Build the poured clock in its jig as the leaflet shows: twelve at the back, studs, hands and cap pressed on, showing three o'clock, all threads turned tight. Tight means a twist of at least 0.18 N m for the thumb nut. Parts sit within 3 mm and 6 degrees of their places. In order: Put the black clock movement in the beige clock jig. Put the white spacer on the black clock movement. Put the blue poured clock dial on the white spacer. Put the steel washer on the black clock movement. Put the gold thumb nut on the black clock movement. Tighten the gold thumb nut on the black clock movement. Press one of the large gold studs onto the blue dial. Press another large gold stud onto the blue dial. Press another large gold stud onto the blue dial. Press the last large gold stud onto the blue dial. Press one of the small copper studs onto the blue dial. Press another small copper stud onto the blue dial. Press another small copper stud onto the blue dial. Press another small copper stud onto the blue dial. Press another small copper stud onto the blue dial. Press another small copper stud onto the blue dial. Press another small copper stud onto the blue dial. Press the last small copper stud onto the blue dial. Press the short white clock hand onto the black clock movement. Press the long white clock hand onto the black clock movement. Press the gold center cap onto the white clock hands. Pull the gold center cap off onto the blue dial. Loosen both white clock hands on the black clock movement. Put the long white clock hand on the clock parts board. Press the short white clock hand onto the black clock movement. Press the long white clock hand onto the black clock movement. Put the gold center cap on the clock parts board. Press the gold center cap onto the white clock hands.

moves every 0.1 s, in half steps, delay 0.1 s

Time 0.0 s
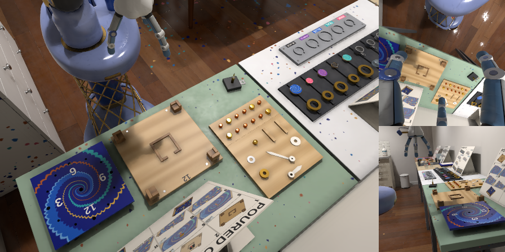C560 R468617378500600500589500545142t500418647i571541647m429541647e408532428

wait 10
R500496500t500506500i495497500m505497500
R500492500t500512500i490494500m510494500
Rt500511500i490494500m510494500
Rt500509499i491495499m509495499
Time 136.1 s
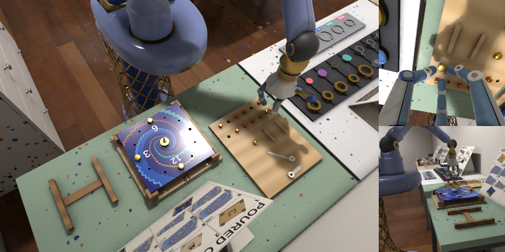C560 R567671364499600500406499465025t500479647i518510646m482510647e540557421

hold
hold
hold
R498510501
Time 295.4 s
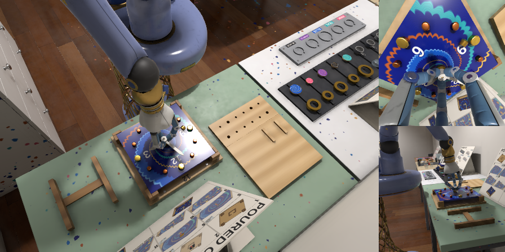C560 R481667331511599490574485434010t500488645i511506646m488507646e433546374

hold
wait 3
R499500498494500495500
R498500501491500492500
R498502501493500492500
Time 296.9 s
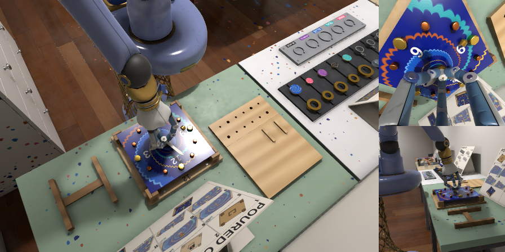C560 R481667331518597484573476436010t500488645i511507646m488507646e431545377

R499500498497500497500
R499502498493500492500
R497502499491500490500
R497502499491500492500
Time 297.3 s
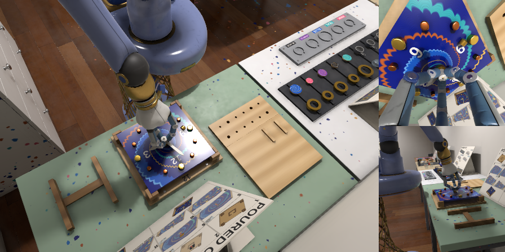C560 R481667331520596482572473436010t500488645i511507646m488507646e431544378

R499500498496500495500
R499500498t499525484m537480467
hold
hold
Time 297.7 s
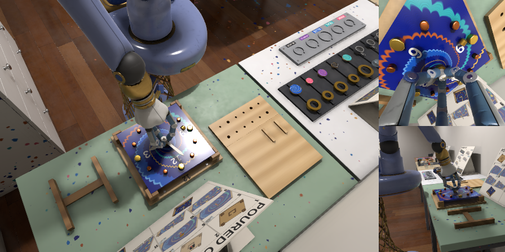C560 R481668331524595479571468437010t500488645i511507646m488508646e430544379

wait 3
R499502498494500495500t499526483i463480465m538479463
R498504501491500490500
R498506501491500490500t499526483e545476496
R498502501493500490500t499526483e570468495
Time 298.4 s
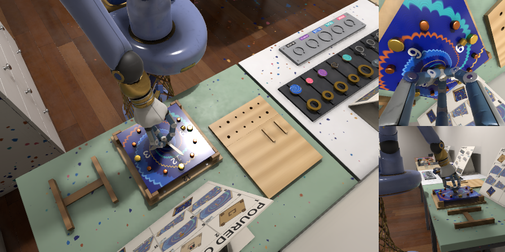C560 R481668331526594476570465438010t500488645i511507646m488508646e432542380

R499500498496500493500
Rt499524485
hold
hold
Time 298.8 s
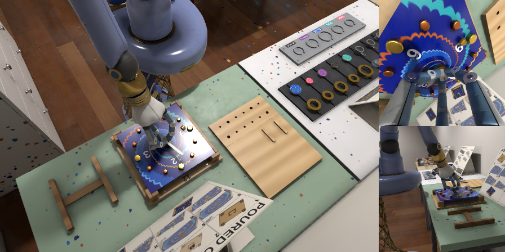C560 R481668332532591472568458440010t500489644i511508646m488508646e441538379

hold
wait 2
R501504502496500495500
R500502500491500490500e560488489
R499500498491500490500t499523486i462479464m539479462
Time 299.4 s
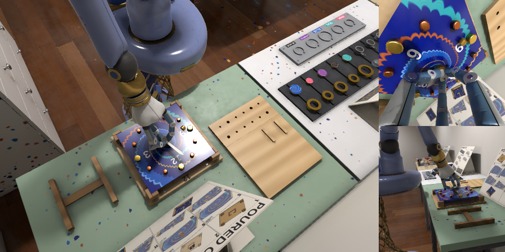C560 R481668332533590472567457440010t500490644i511508646m488509646e444537379

R499500498491500490500
hold
hold
Rt499522487i461479462
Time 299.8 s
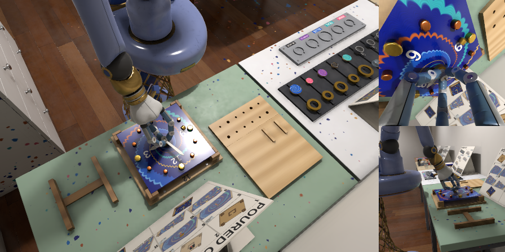C560 R481668332538586467565449443010t500490644i512509647m488509646e448537377

hold
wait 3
R499500498494500494500
R499502498491500490500
R499502498490500488500t499521488m539479461
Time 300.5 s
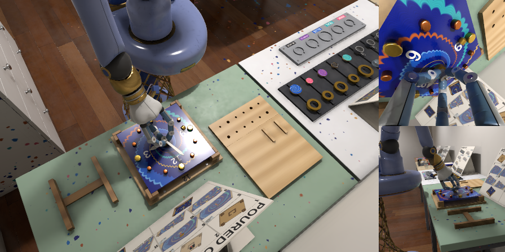C560 R481668332540585465564447444010t500490644i512509647m488509646e448537377

R499502498490500488500
hold
Rt499520490i460479461
R501500497497502499500
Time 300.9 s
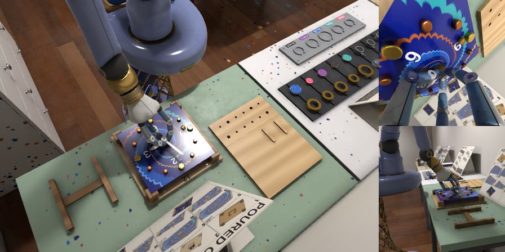C560 R481668332544581461561441447010t500491643i512509647m488509646e446539376

hold
R501500497
hold
Rt499518490i459479460m539478460
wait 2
R501500497494500494500
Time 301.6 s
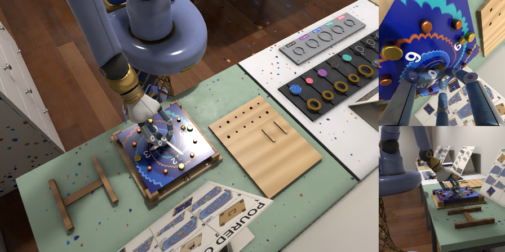C560 R481668332544581461561441447010t500491643i512510647m488510647e446539376

R499502498490500488500
R499502498489500487500t499517491i459478459m540478459
R499502498490500488500
R499500498491500492500t499516493i459478458
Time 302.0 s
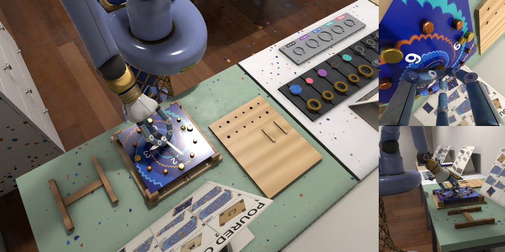C560 R480668332549576457557435450010t500492643i512510648m488510647e444541375

hold
R501500497
Rt500515493i458478457m540478458
hold
Rt500514494
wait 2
R501500497496500493500
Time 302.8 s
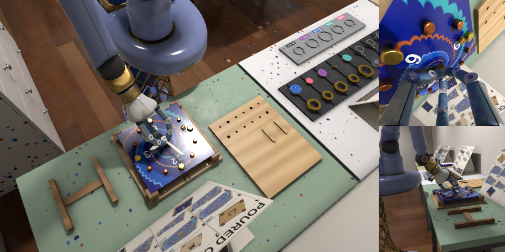C560 R480668332550574455556433451010t500492643i512510648m488510647e442542374

R499502498493502490500
R499502498490502488500
R501504497491500490500i458478456m541478457e484522484
R501502497494500494500
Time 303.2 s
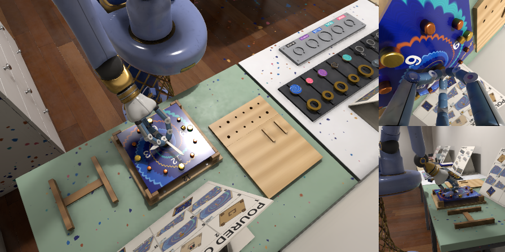C560 R480668332553571453553430453010t500492643i512510648m488510647e440544373

hold
Rt500512496i457478455
R501502497497500497500
hold
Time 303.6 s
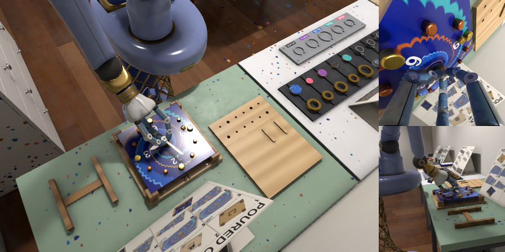C560 R480668332554569452551427455010t500493642i513510648m488511647e439545372

hold
hold
Rt500509497i458479457m540479459
Rt500508498i459480460m539479462
Rt500507498i460480461m538480463
Rt500506499i460481463m537480465
Ri461481464m537481465
Rm537481466
hold
Rt500505499i462481465
Rm536481467
Ri462481466
Ri463482468m535482469
Rt500504500i465483470m534483471
Ri466483472m533483473
Rt500503500i467484473m532484474
Rm531484475
Ri468484474
Rm530484476
Ri468484475m530485476
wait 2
Rt500502501i470485478m528486479
Rt500501501i472486479m527486480
Ri473486480m526487481
Ri473487481m525487482
Rt500500502i474487482m524487483
hold
Rm524488483
Ri475488482
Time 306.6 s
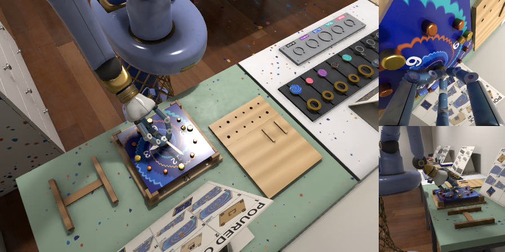C560 R480668332555568451551426455011t500493642i513511648m487511647e439545372

Ri475488483m524488484
hold
Rt500502500i469484476m529485478
Rt500511496i461479464m537480466
Rt500513494i459477459m539478461
Ri458477458m540478460
Ri459478459
Rt500512495i460479461m539479462
hold
Rt500511496i459479461
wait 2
R503502497496500495500t500510496i459479460
R503502497493500492500
R503502497491500490500t500509497
R503502497491500492500
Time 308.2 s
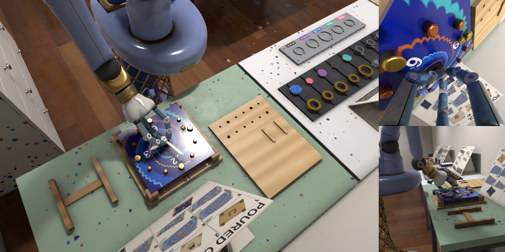C560 R480668332556566450549425456010t500494642i513511648m488511647e437547371

R503502495t500507498
hold
hold
Ri458480459m540480461
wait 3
R503502495496500493500
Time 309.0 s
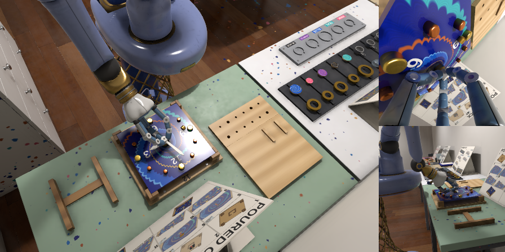C560 R480669332558563448548423458010t500494642i513511648m488511647e436548370

R503504495493500492500
R503504495493500492500
R503502497493500492500
hold
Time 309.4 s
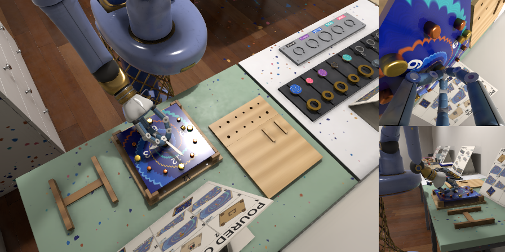C560 R480669332560560447545420461010t500495642i513511648m488511647e434550370

Rt500505499i458480458m540480460
hold
hold
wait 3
R501498497509500510500t500503500i474488483m524488484
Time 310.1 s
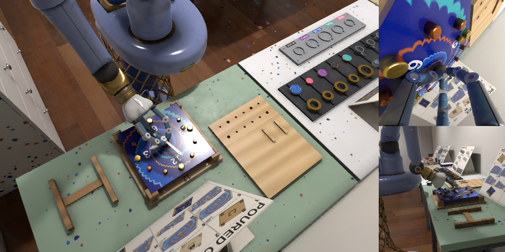C560 R480669332561558446544419461010t500495641i513511648m488511647e433551369

R502494499520500523500t500500501i499500500m501500500
R502494499523500526500t500499500i501500500m499500500
R504494499525500526500t500499499i501501500m499501500
R504492499525500526500t500498499i501500499m499500499
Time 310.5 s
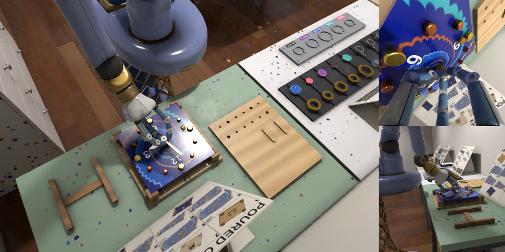C560 R480668332551574455555433451014t500493643i515512649m486512648e441543373

R504492499523500526500t500498499i502501499m499501499
R504494501523498526500t500490502i506502499m495501499
R504494499523500526500t500489503i505500499m495500499e526482515
R503494495521500525500t500490504i503499499m495499499
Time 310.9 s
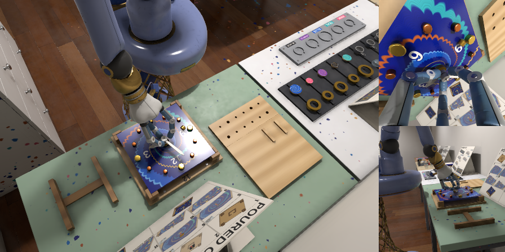C560 R480667333537587468566451442019t500489642i517513647m483513647e450536378

R503496495520500523500t500494503m498499500
R504498499522502524500m500499500
R506496498523502526500i500499500
R504496499524500528500
